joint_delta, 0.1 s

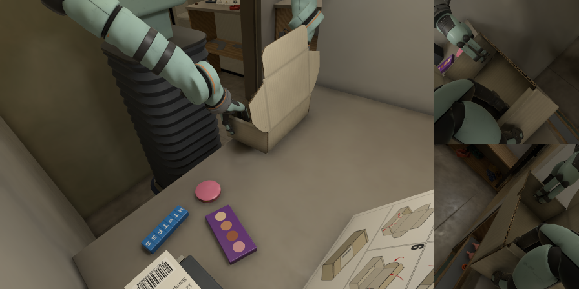R joints 83 32 -119 73 -31 26 96, 478 -68 871, -1 -5 -100, 9 99 -5, 6, tips 13 33 103, 18 49 105, 4 53 104. L joints 68 47 -90 79 121 -47 -40, 479 146 893, -2 14 -99, -10 98 14, 11, tips 14 -30 102, 17 -52 103, 4 -55 104. Torso joints 357. Base. Camera 899 -430 1286, -63 44 -63, 65 75 -12

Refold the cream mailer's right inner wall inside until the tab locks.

R500500500500500500500494t501511496i499491497m500498499 L503502500503501498503505t500505503i500498501m500499501 B500500500
